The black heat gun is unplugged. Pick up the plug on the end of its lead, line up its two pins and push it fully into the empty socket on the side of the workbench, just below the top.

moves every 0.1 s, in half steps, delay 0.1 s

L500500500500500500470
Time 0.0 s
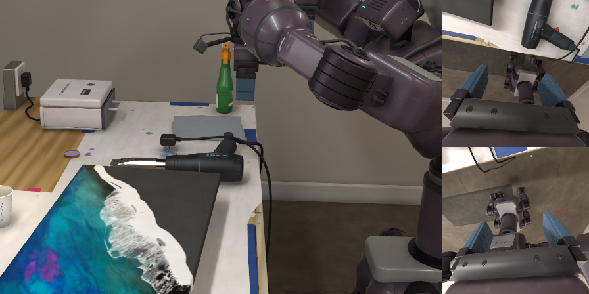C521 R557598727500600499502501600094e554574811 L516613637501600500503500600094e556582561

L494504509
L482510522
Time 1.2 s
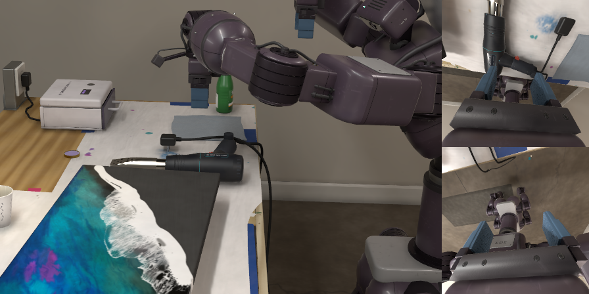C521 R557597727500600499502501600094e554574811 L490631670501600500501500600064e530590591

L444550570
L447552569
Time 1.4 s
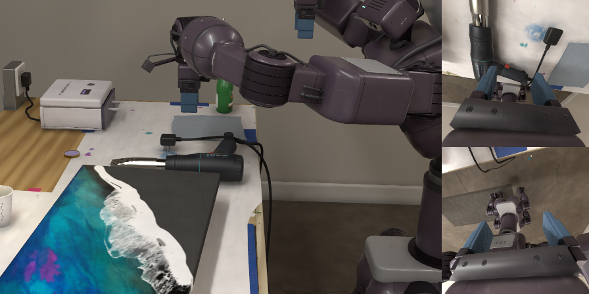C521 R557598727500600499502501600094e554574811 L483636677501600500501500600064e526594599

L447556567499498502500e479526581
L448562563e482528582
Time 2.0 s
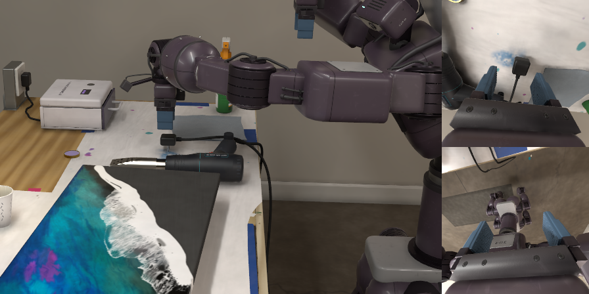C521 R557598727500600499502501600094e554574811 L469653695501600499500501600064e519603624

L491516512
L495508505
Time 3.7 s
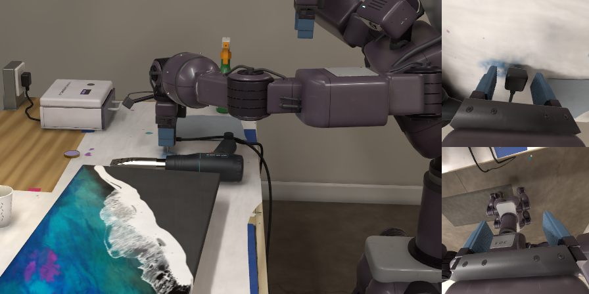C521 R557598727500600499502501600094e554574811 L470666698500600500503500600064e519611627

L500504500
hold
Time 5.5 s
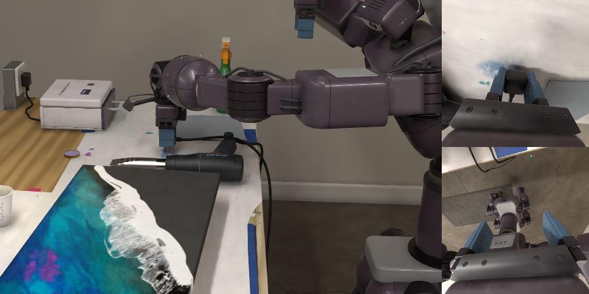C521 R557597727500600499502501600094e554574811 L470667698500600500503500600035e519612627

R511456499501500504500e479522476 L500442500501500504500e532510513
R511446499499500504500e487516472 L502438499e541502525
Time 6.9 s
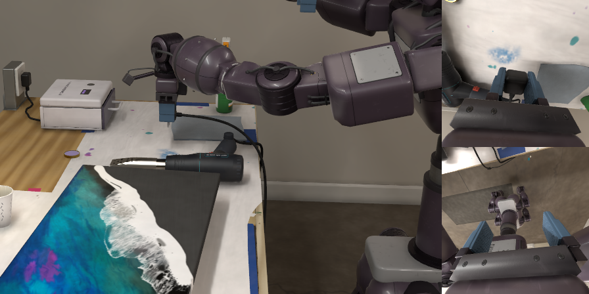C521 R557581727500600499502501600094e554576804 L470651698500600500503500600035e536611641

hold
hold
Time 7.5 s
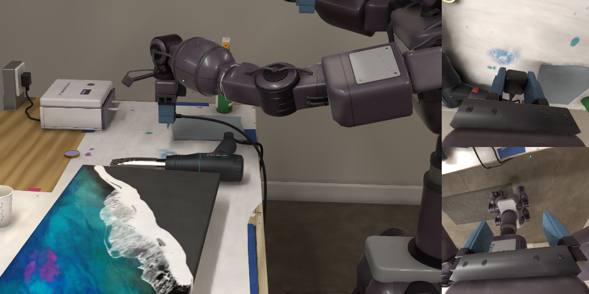C521 R557582727500600499502501600094e554576804 L470651698500600500503500600035e536611642

L519490499501500504500
L538484498501498511500
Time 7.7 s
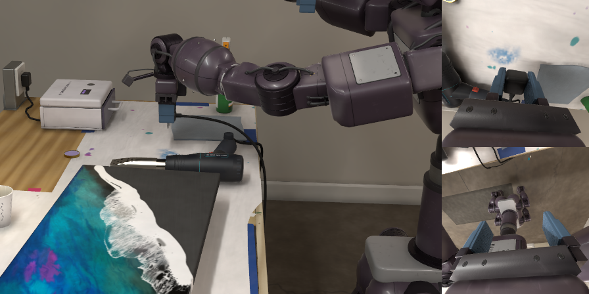C521 R557581727500600499502501600094e554576804 L470651698500600500503500600035e536611642

L554482492499498518500
L565480490500500523500
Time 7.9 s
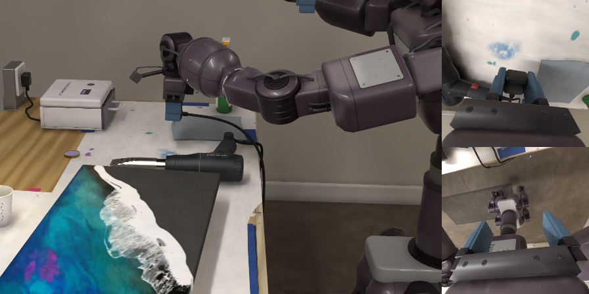C521 R557581727500600499502501600094e554576804 L475649698494600500502500600035e536614636

L575482491501500527500
L580482488503500530500
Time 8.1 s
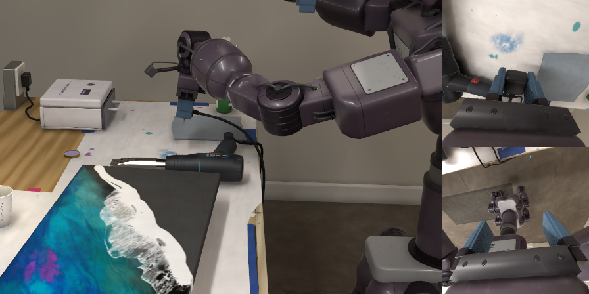C521 R557581727500600499502501600094e554576804 L483647697484599500503500600035e537618628

L585486483501500533500
L590486480501500535500
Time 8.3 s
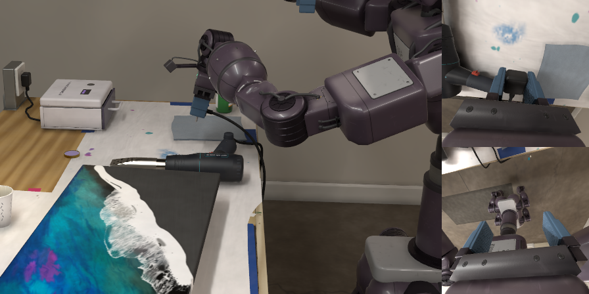C521 R557581727500600499502501600094e554576804 L492645696472596501503500600035e538621620

L592490481501500535500e514516446
L592494479500498537500
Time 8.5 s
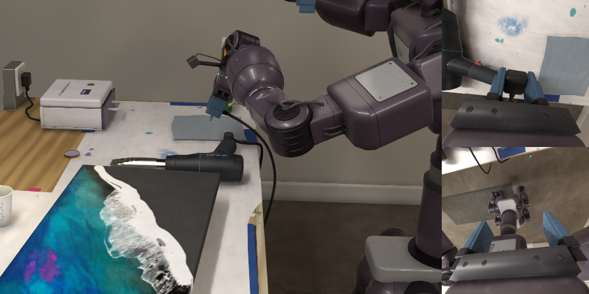C521 R557581727500600499502501600094e554576804 L502644694459591501503500600035e540624614

L591500478500498537500
L589506478500500537500
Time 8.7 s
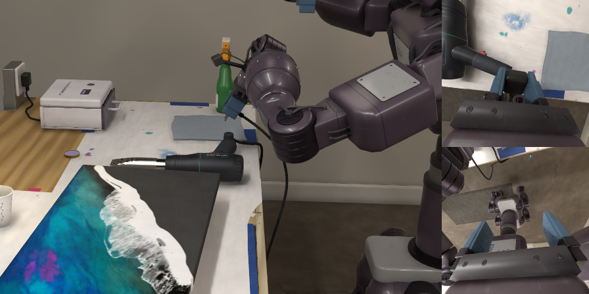C521 R557581727500600499502501600094e554576804 L511643692447585501502500600035e542626609

L584514479500500537500
L580524478501498535500e517524484
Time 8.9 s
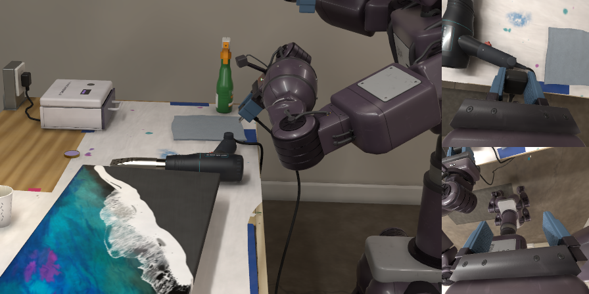C521 R557581727500600499502501600094e554576804 L518644690438578501502500600035e544628605

L572536480501498535500e516526488
L563550481502500538500e517532490
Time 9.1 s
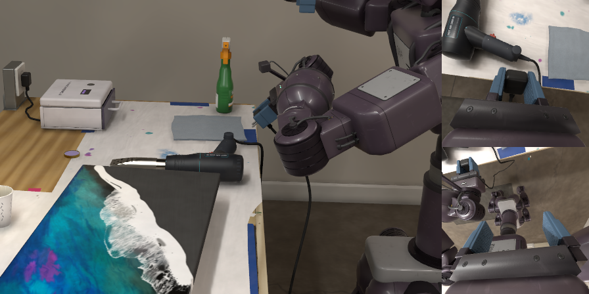C521 R557581727500600499502501600094e554576804 L529647687425567501502500600035e546631604

L550564484502500538500e520536493
L537574485500500537500e522538495
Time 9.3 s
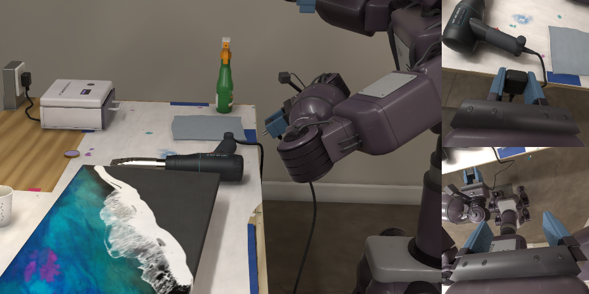C521 R557581727500600499502501600094e554576804 L536653686417555502502500600035e547634602

L526582488500500537500
L515588491500500537500e546566489
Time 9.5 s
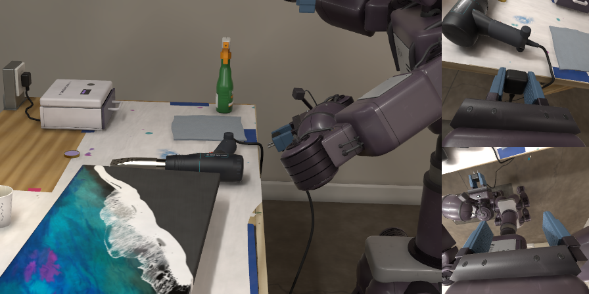C521 R557581727500600499502501600094e554576804 L539662684410543502502500600035e550638602

L503590495502500538500e571586484
L500590494502500538500e584592481
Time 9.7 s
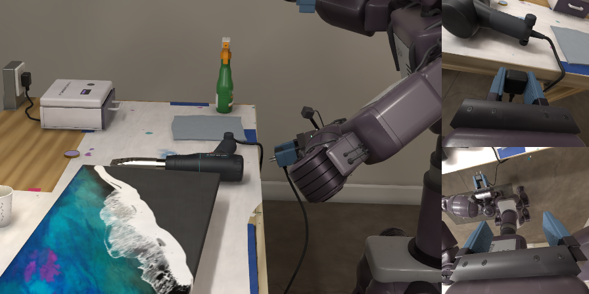C521 R557581727500600499502501600094e554576804 L540671683405530502502500600035e554645601

L497584495501500535500e585582483
L497572497501500529500e577568489
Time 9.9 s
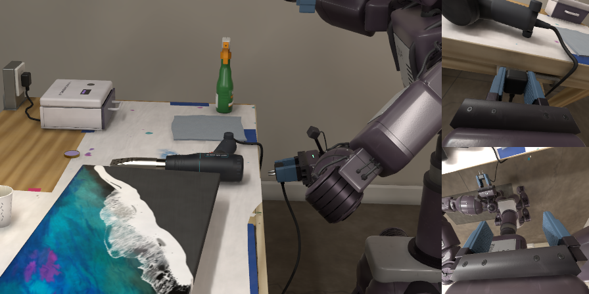C521 R557581727500600499502501600094e554576804 L540681683401516501501500600035e563655599

L497554497501500521500e557546496
L497538497500500515500e531524502
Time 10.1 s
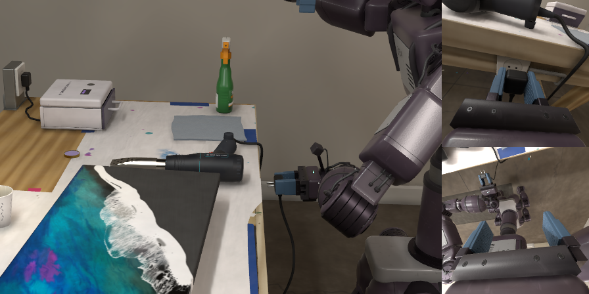C521 R557581727500600499502501600094e554576804 L540688683400506501501500600035e572663599

L496522499499500510500
L498512501
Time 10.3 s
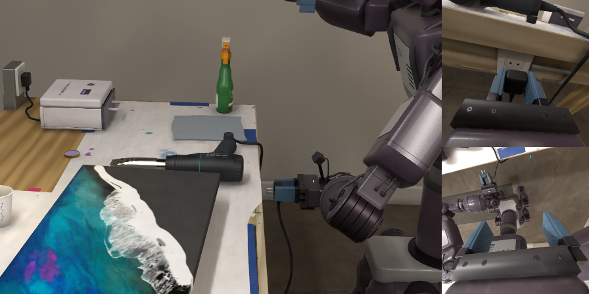C521 R557581727500600499502501600094e554576804 L540692682400501502502500600035e575666599

hold
L498500499
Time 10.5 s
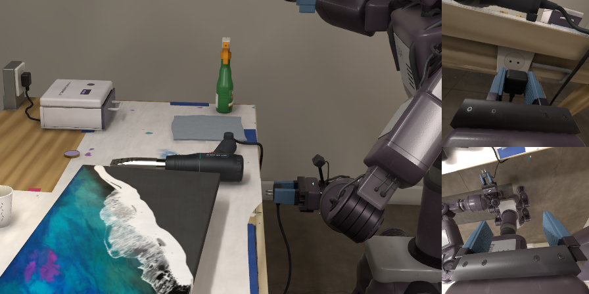C521 R557581727500600499502501600094e554576804 L540693682400500502502500600035e576666599

hold
hold
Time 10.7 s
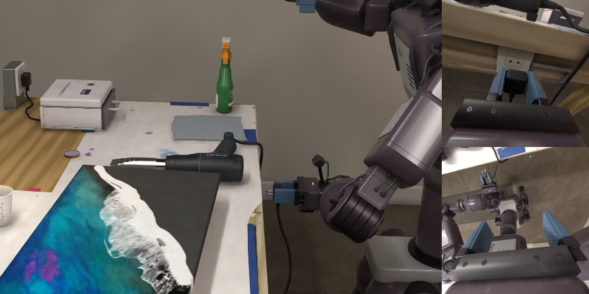C521 R557581727500600499502501600094e554576804 L540693682400500502502500600035e576666599

hold
hold
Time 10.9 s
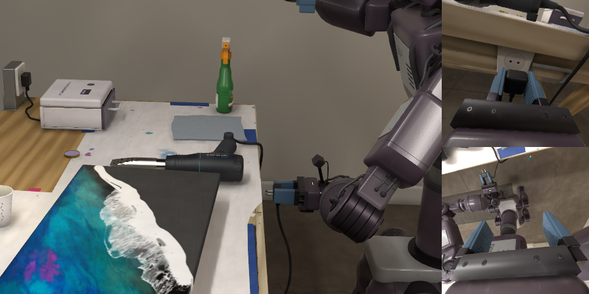C521 R557581727500600499502501600094e554576804 L540693682400500502502500600035e576666599

hold
hold
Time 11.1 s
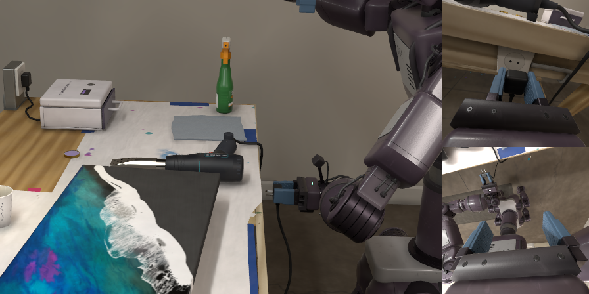C521 R557581727500600499502501600094e554576804 L540693682400500502502500600035e576666599

L498500499
L492500500
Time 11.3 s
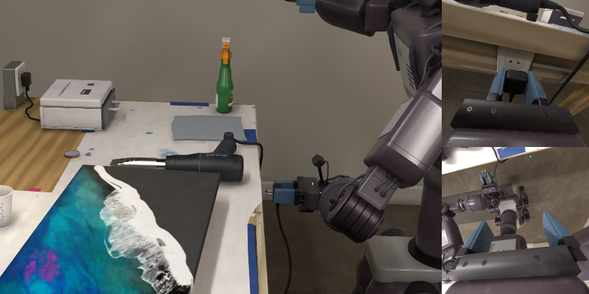C521 R557581727500600499502501600094e554576804 L540693682400500502502500600035e576666599

L486500498
L482500499
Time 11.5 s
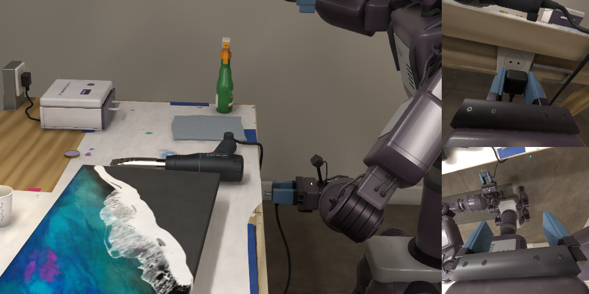C521 R557581727500600499502501600094e554576804 L538693682400500501501500600035e576666599

L479502501
L477500500
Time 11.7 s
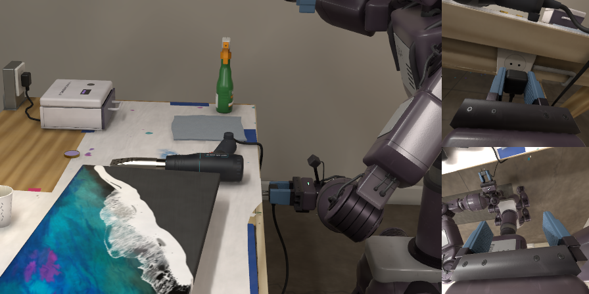C521 R557581727500600499502501600094e554576804 L536693682400500501501500600035e575666599

L477500500
L479500501
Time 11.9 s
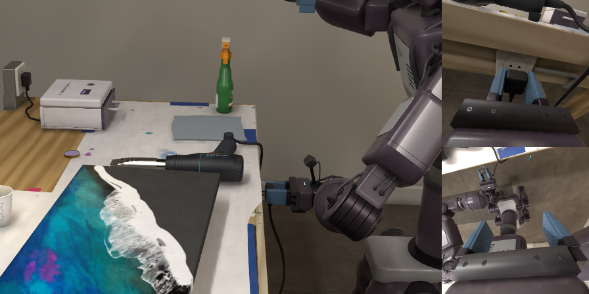C521 R557581727500600499502501600094e554576804 L534693682400500501501500600035e575665599

L483500502
L487500501e489494501
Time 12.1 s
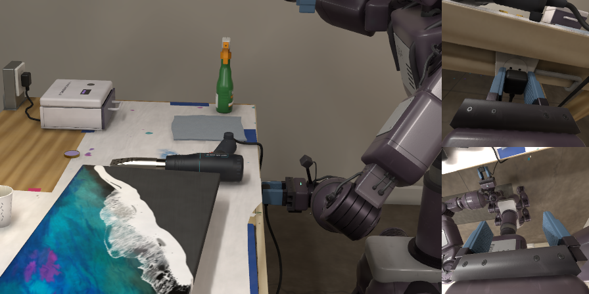C521 R557581727500600499502501600094e554576804 L532693682400500501501500600035e574665599

L488500499
L490500499
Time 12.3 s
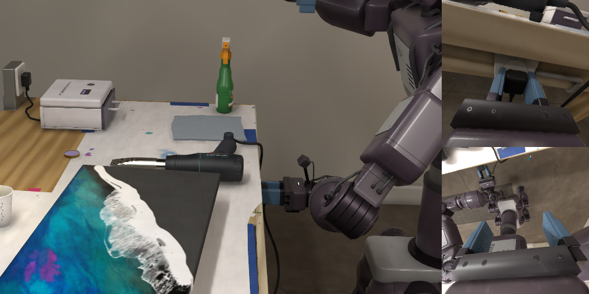C521 R557581727500600499502501600094e554576804 L530693682400500502502500600035e573664600

L492498500
L496500501
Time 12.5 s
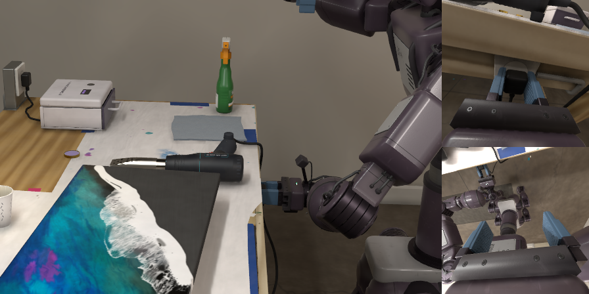C521 R557581727500600499502501600094e554576804 L529693682400500501502500600035e572664599

hold
L500500500
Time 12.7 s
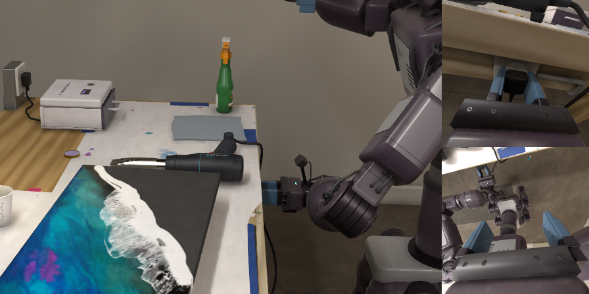C521 R557581727500600499502501600094e554576804 L529693682400500501501500600035e572663600

hold
L498500499
L494500500
L487500501
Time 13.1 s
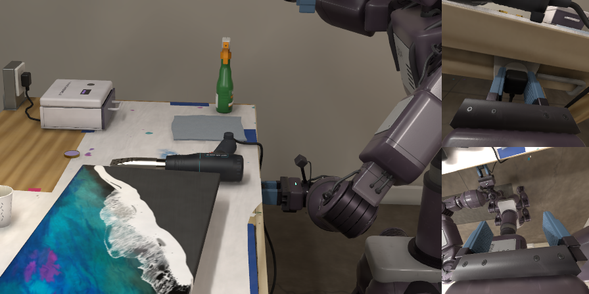C521 R557581727500600499502501600094e554576804 L529693682400500501501500600035e572664600

L481500501
L475500500
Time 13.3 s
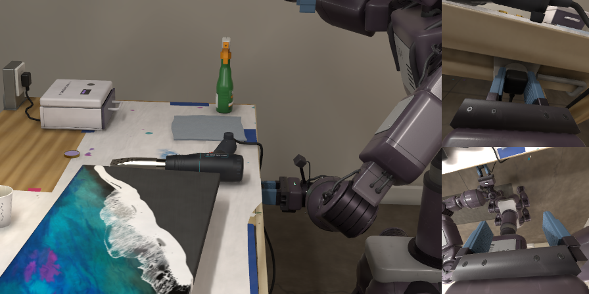C521 R557581727500600499502501600094e554576804 L528693682400500501501500600035e572663600

L473500501
L473500501
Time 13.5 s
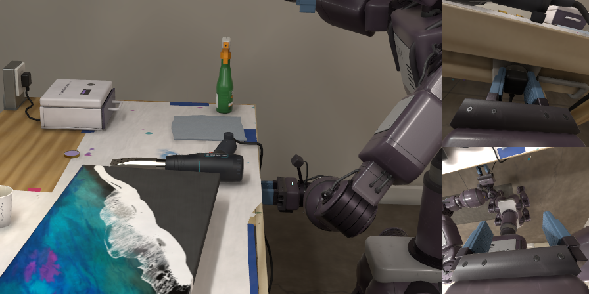C521 R557581727500600499502501600094e554576804 L526693682400500502502500600035e572663600

L467500500502500501500
L465500501e484488504
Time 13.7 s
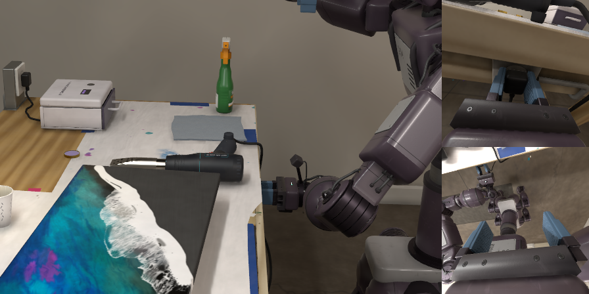C521 R557581727500600499502501600094e554576804 L526693682400500502502500600035e572663600

L469500500
L467500501
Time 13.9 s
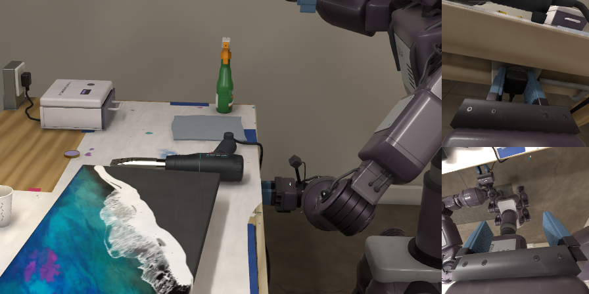C521 R557581727500600499502501600094e554576804 L525693682400499502502500600035e571663600

hold
L469500500
L477500500
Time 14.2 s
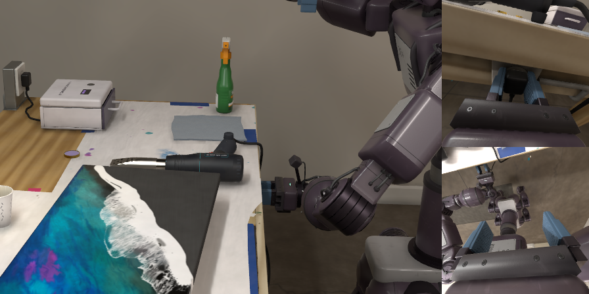C521 R558581727500600499502501600094e554576804 L525693682400499502502500600035e571662600

L485500500
L494500500
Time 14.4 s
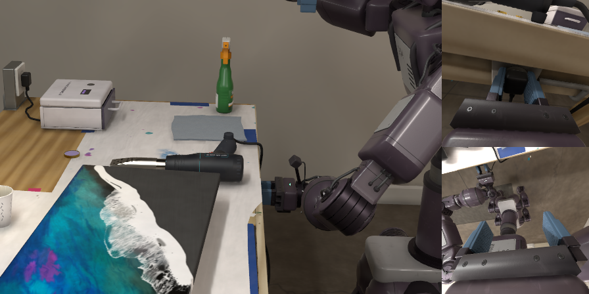C521 R557581727500600499502501600094e554576804 L525693682400499502502500600035e571662600

L502500501
hold
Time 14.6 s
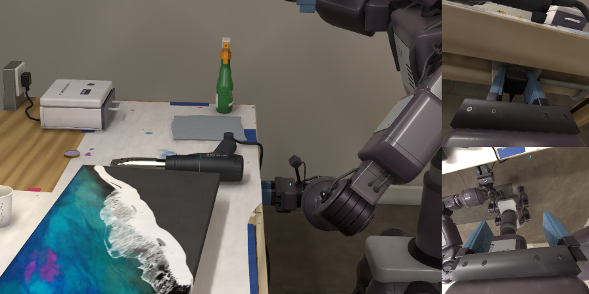C521 R557581727500600499502501600094e554576804 L525693682400499502502500600035e571663600

hold
hold
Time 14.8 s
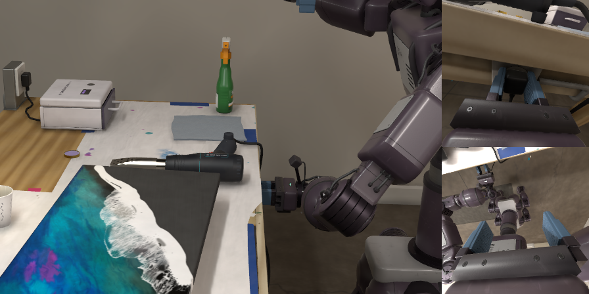C521 R557581727500600499502501600094e554576804 L525693682400499502502500600035e571663600

L504500499501498498523
hold
hold
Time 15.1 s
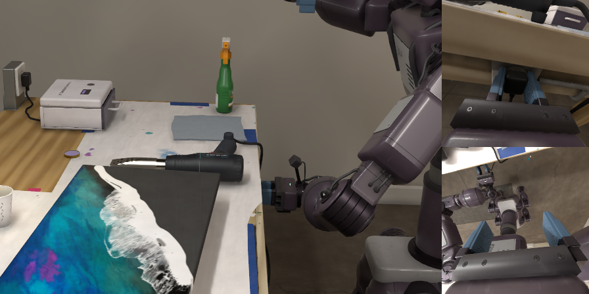C521 R557581727500600499502501600094e554576804 L525693682400500502502500600035e571663600

L502500501500500500500
hold
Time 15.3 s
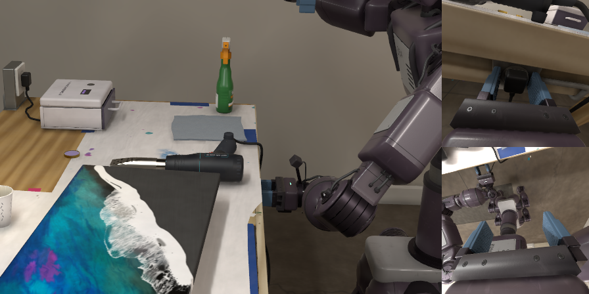C521 R557581727500600499502501600094e554576804 L526693682400500501501500600058e571663600

hold
L502498499
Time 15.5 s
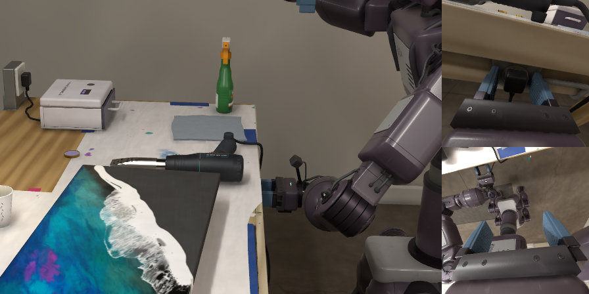C521 R557581727500600499502501600094e554576804 L526693682400500502502500600058e571663600

L508498500
L521500499e502502499
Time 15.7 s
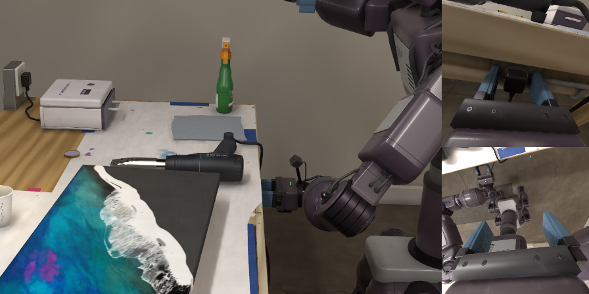C521 R557581727500600499502501600094e554576804 L526693682400500502502500600058e571663600

L537500500e509506498
L552500497e518512496
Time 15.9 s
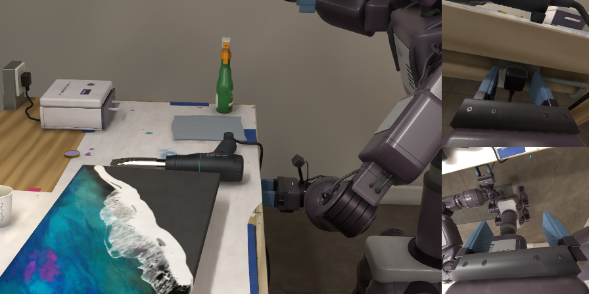C521 R557581727500600499502501600094e554576804 L528693682400500502502500600058e572663600

L565502497e524518496
L565502498e533522494
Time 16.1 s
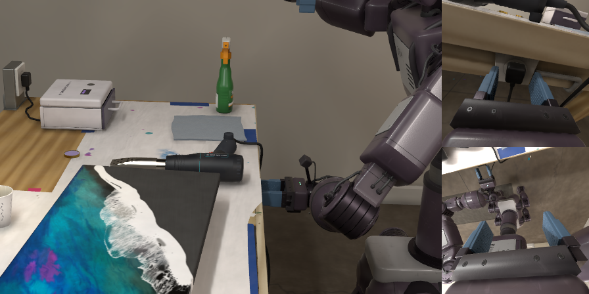C521 R557581727500600499502501600094e554576804 L533693682400500502502500600058e574664599

L556500500e543528493
L540500498e541524492
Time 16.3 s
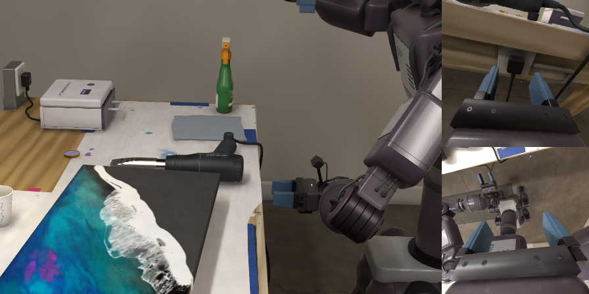C521 R557581727500600499502501600094e554576804 L540693682400500502502500600058e577667599

L525500498
L511500499
